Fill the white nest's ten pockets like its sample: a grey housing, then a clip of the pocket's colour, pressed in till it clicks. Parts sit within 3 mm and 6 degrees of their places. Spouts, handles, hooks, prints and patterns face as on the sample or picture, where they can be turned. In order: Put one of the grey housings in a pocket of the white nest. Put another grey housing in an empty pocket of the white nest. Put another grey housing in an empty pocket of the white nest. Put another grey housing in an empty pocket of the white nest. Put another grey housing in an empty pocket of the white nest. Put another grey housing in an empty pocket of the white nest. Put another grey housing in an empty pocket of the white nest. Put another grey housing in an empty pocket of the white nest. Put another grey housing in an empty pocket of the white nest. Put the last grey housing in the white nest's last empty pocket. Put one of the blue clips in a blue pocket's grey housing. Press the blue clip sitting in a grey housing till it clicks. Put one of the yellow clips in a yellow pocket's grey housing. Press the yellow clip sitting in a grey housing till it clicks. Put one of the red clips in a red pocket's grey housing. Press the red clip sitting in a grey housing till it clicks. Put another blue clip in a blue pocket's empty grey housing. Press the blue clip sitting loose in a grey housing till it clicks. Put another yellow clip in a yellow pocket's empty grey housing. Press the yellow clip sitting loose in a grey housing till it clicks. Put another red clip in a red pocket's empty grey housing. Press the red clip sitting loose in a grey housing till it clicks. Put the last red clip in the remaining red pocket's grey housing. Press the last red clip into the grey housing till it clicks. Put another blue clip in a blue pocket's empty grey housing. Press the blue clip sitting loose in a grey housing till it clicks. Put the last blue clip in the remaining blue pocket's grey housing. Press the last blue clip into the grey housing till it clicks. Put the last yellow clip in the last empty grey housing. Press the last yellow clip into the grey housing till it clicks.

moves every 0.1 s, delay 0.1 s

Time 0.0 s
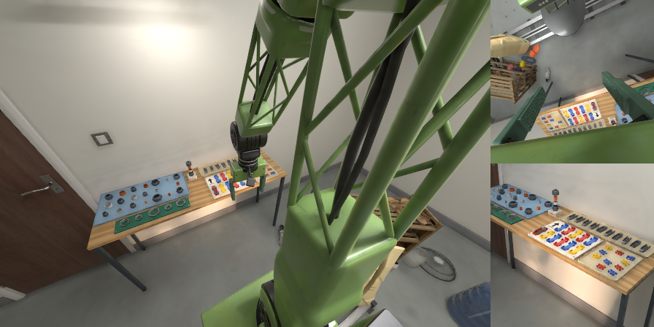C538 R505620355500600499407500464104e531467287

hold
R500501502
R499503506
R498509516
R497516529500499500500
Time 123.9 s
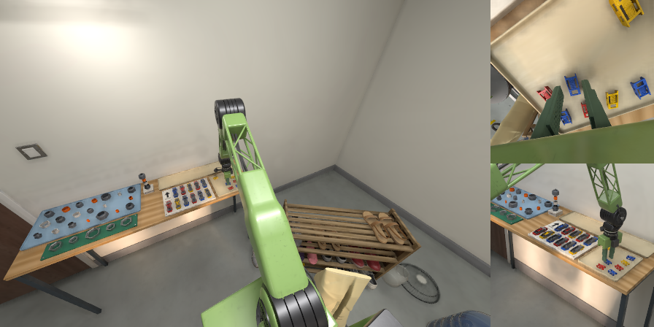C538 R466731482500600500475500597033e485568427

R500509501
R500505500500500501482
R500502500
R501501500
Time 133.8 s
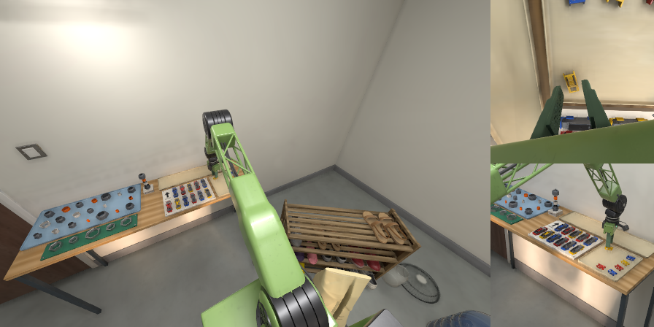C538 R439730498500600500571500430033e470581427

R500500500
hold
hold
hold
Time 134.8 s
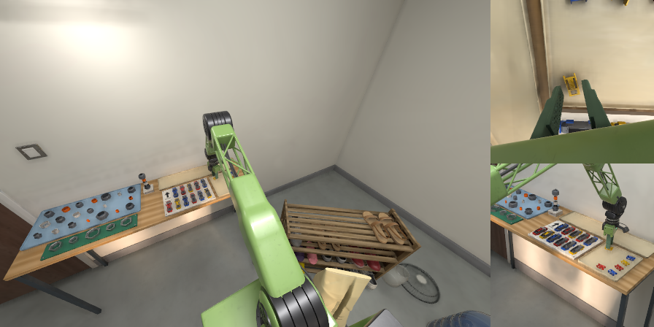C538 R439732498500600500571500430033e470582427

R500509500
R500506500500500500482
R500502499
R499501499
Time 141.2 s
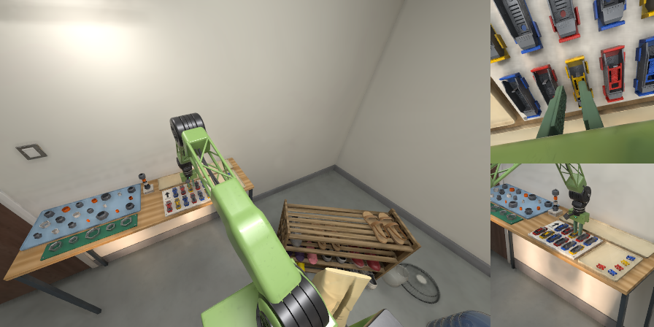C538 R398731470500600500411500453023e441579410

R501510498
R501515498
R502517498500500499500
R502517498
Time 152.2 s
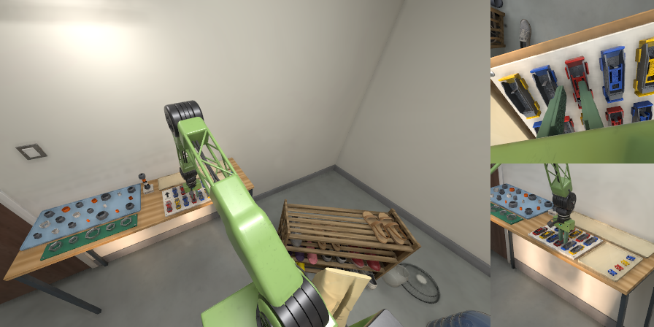C538 R412731444499600500412499453023e443564403

R503492501500502499500
R509485506500506500500
R519482512500513500510
R533486521500524500500
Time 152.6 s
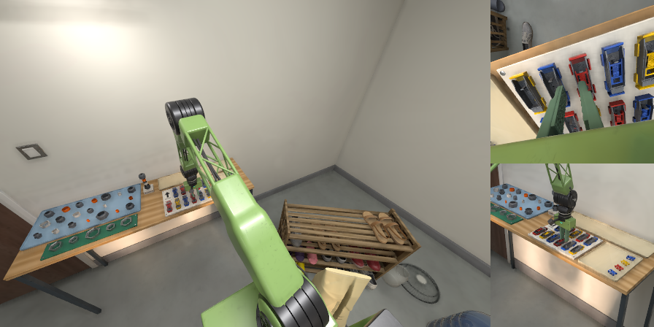C538 R416725447500600500407500462027e447559403

R544494527500532500500
R550500532500537500500
R552500533500538500500
R552500533500538500500
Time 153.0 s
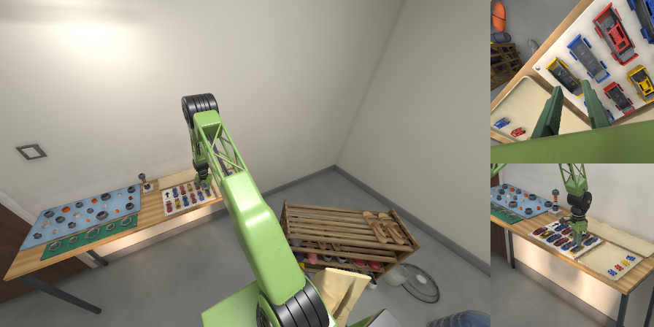C538 R436724460500600500401500513033e462558412

R553500533500538500500
R552501534500538500500
R552500534500538500500
R552500533500538499500
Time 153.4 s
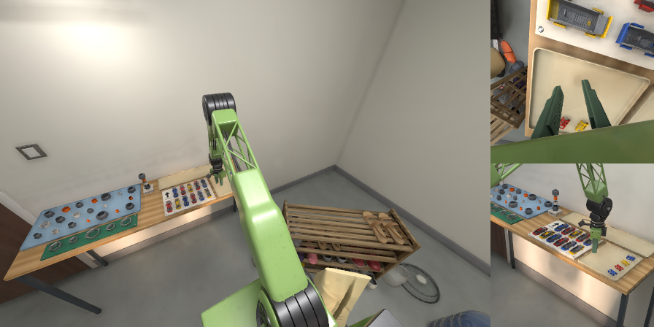C538 R455724473500600500419500559033e475560418

R552500532500538499500
R548504530500535500500
R541507527501530500500
R527512518501520500500
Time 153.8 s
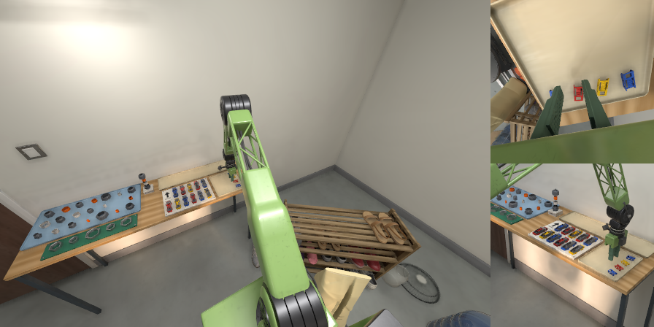C538 R478725487500600500465500594033e494564427

R514514509500511500500
R505511503
R502506501
hold
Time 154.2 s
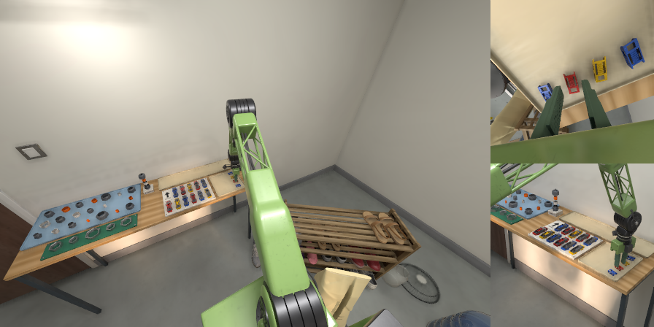C538 R482730490500600500474500597033e497569430

hold
hold
hold
R499502500
R499504500501501499500
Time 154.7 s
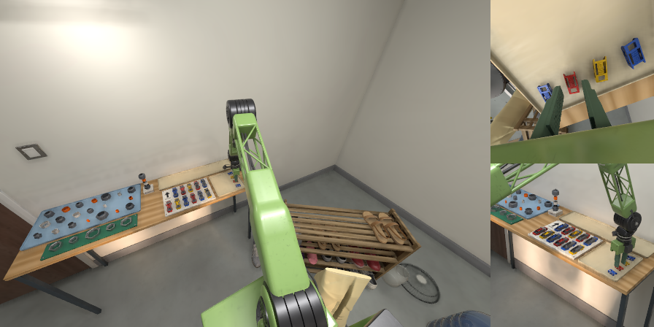C538 R482730490500600500474500597033e496569430

R499508500
R499510499
R500509500
R500505500500500500482
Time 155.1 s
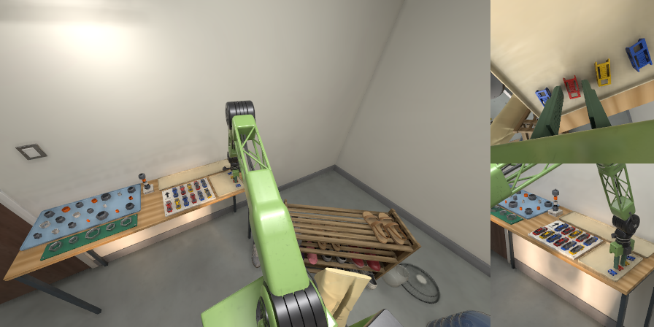C538 R481734490501600500475500597033e496571431

R500502500
R501501501
hold
hold
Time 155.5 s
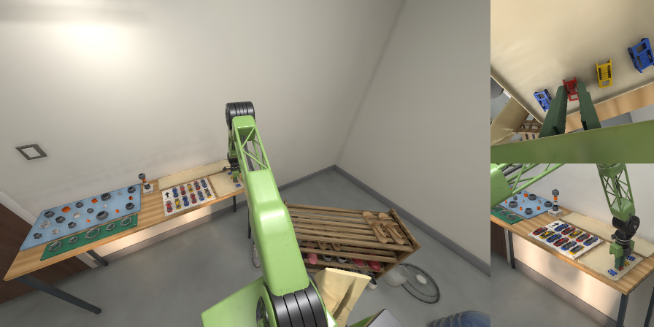C538 R482734490501600500475500597019e496572432

hold
R500500500500500500496
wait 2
R500496500
R499490499500499500500
R494479498500496500500
R486472497500491500500
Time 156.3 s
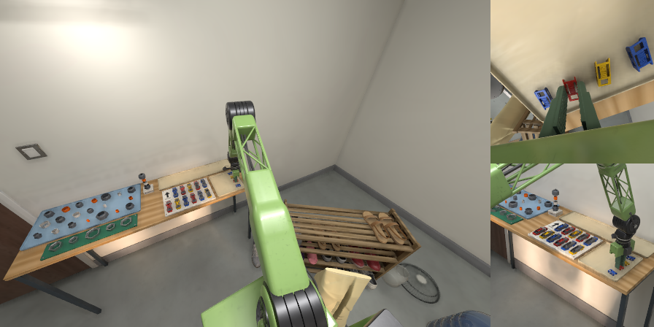C538 R481731490501600500474500596019e495568430

R471475494500480500500
R457484492499470500500
R446493490499464500500
R443498489500461500500
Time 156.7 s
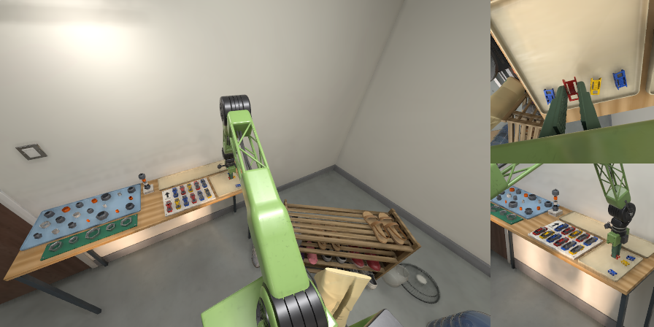C538 R467722487500600500443500582019e485563424

R442500489500460500500
R441501489500460500500
R441501489500459500500
R441500489500459500500
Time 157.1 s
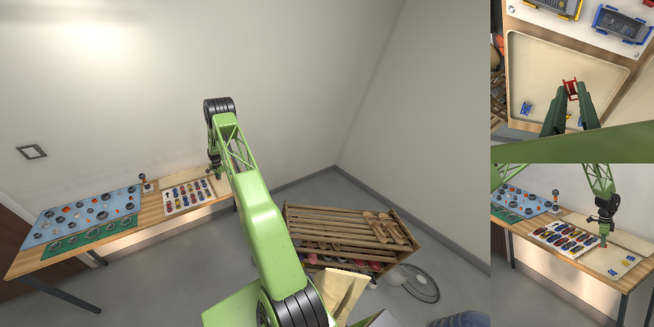C538 R446722482501600500410500544019e472565420

R441500489500460500500
R442501489500460500500
R448503489500464500500
R456506491500469500500
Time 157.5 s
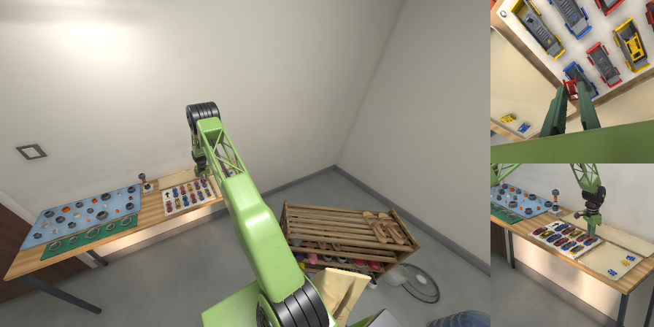C538 R421722477501600500401501485019e456569414

R471508495499480501500
R485509498500490501500
R496507500500496500500
R499505499500499500500
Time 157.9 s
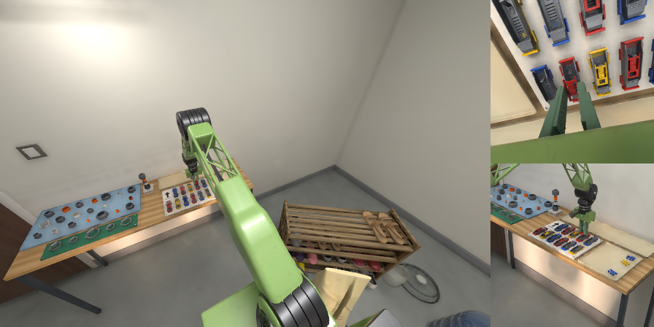C538 R407726475500600500411500454019e447574412

hold
hold
hold
hold
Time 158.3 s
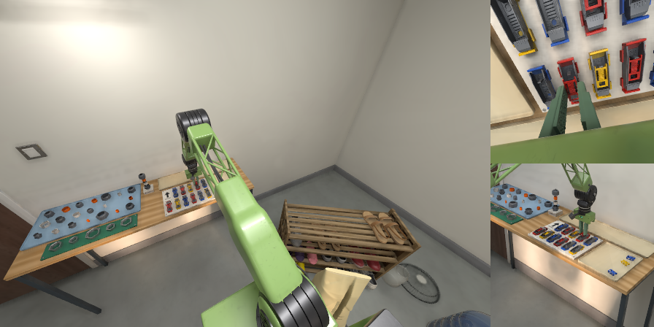C538 R407727474500600500411500454019e447575412

hold
R500501500
R500503500
R500504500
R500504500
R501503500
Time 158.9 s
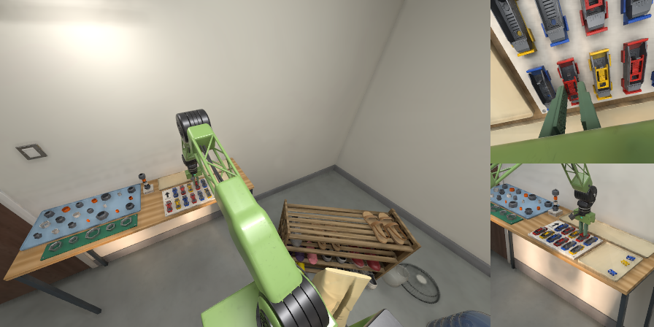C538 R407728474500600500411500454019e447576412

R502502501
R501502501
R499503500
R499503499
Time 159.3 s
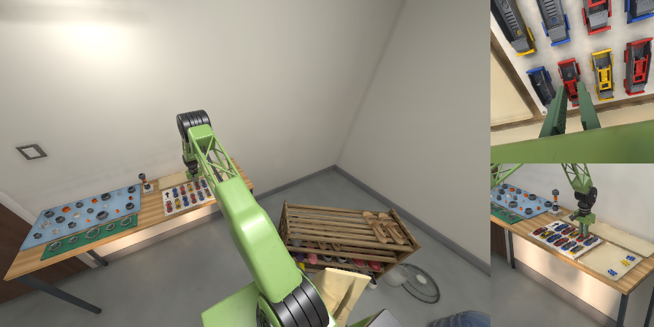C538 R408729475500600500411500454019e447576412

R500503499
hold
hold
hold
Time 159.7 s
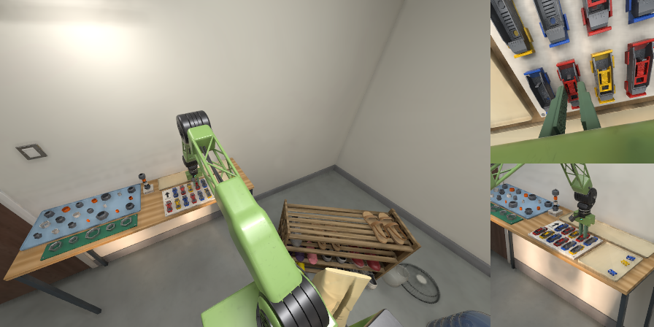C538 R407730474500600500411500454019e447577413

R500500500500500500510
R499500500500500500504
hold
R500499501
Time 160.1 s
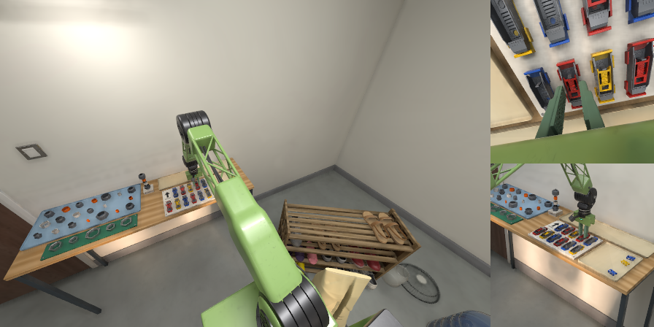C538 R407730474500600500411500454023e447577413

R502498502
R505498503
R508499504
R507500504
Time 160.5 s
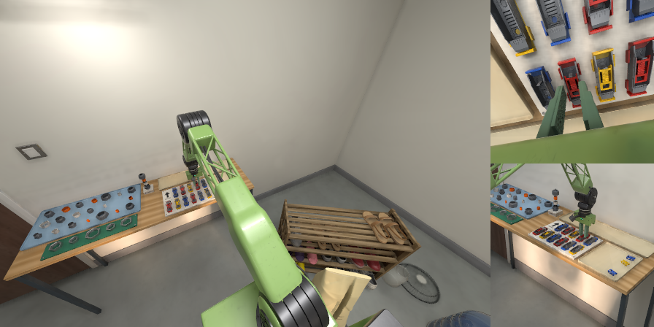C538 R409729475500600500411500454023e448577413

R505502503
R502505502
R501507501
R501507499
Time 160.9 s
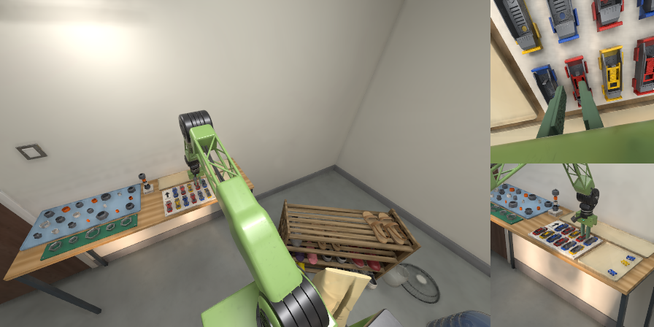C538 R410730476500600500411500454023e449577414

R501507498
R502512498
R501517498
R502517498
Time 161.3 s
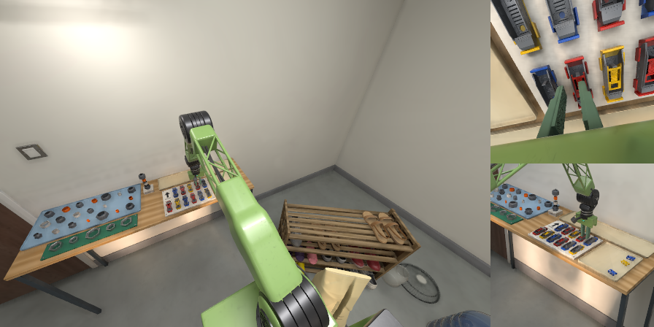C538 R410731477499600501411500454022e449578415

R502516498
R502509498
R502503499
R502502499
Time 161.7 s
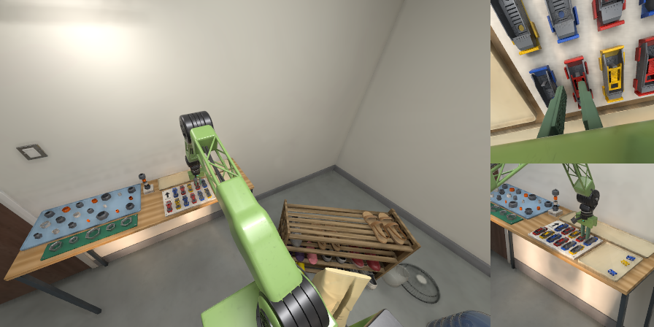C538 R410731476499600500411499454023e449578414

R501502499
hold
hold
R501497499
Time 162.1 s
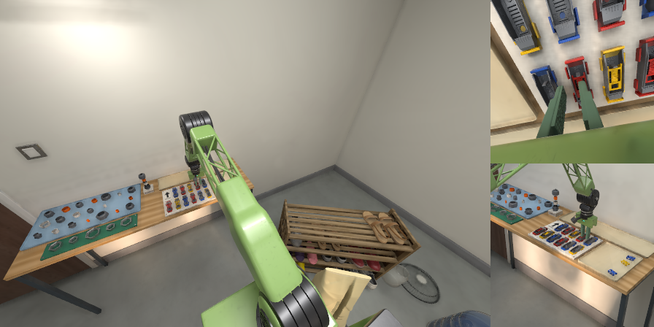C538 R410731476500600500411500454023e449578414

R502492500500498500500
R509486505500492500500
R518483512500485500510
R530488519500475500500
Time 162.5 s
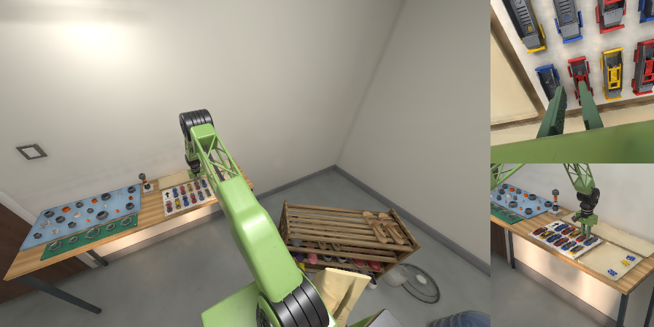C538 R413727478500600500415500447023e453574415

R538495524500468500500
R542500527500465499500
R542500526500464499500
R542500525500464500500
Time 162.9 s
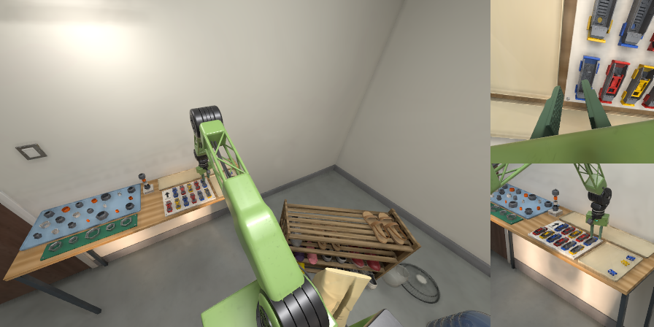C538 R429724488500600500448500415033e464574421

R542500526500465500500
R542500527500465500500
R541500526500465500500
R542500526501465500500
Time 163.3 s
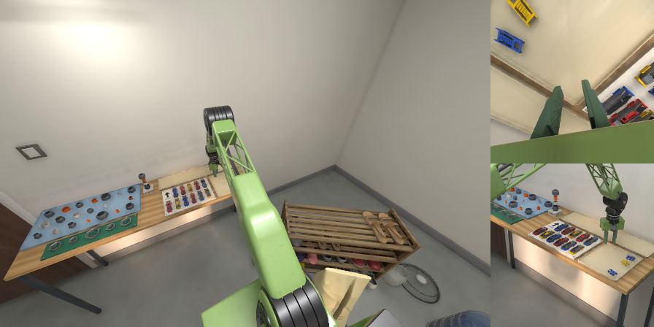C538 R444724498500600500491500400033e474575426

R542501526501465500500
R541504526500465499500
R537508524500468499500
R525512515500479500500
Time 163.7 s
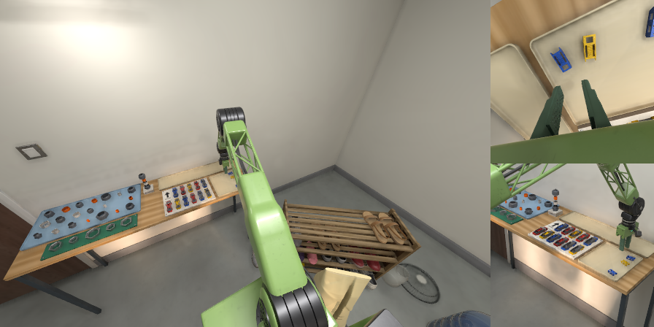C538 R464725511500600500547500412033e488581433

R512512507500489500500
R503509503
R501505501
R500502500
